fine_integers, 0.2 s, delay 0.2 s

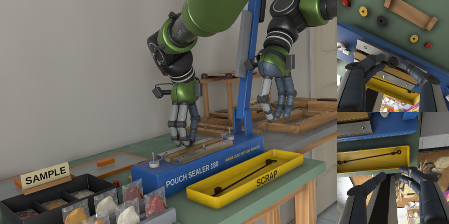R 328 -130 132, 0 0 -100, 0 -100 0, 28, tips 0 -23 145, 12 22 146, -12 22 146. L 490 4 83, -3 8 -100, 34 -94 -9, 34, tips 0 26 145, 12 -25 146, -12 -25 146. Base. Camera -113 570 292, 75 -64 -17, -66 -75 -9
32811,-13042,13234,-31391,-29,19,2822,0,-2334,14510,1151,2202,14645,-1152,2194,14630,48988,414,8333,-30050,-5336,279,3361,0,2579,14519,1151,-2514,14619,-1152,-2469,14636,0,0,0

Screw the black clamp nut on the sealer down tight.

32816,-13062,13227,-31387,-28,29,2862,0,-2360,14517,1152,2237,14655,-1152,2228,14639,48996,399,8247,-30031,-5339,277,2125,0,1897,14516,1151,-1838,14618,-1151,-1788,14636,12,4,-2
